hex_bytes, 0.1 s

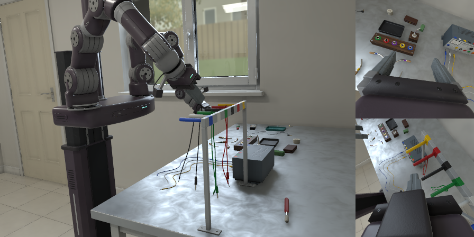R 64 112 964, 53 71 45, 65 0 -76, 0. L 178 283 1513, 72 61 -32, -38 -3 -92, 94. Base. Camera 1243, -1 18 98, 100 6 0

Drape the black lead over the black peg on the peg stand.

81B85381D800800800FFF800800800800800800000800800800
